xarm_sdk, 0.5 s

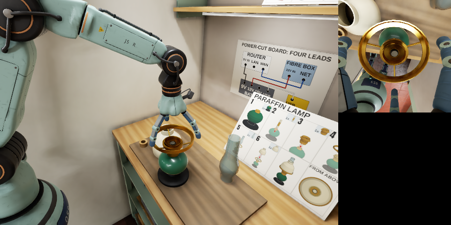R 473 -37 225, 0 -1 -100, -16 -99 1, 142, tips 0 -91 142, 78 44 143, -78 45 141. Camera 266 -525 613, 32 80 -50, 92 -39 -2
arm.set_servo_cartesian([473.1, -37.5, 224.9, 179.4, -0.3, -9.2])
arm.set_gripper_position(850)
arm.move_thumb(0.0, -90.8, 141.5)
arm.move_index(77.9, 44.4, 142.5)
arm.move_middle(-78.4, 44.8, 141.4)

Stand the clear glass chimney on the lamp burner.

arm.set_servo_cartesian([472.3, -37.8, 241.2, 179.5, -0.2, -9.2])
arm.move_thumb(0.0, -90.5, 142.4)
arm.move_index(79.0, 45.2, 141.8)
arm.move_middle(-78.3, 44.9, 141.5)
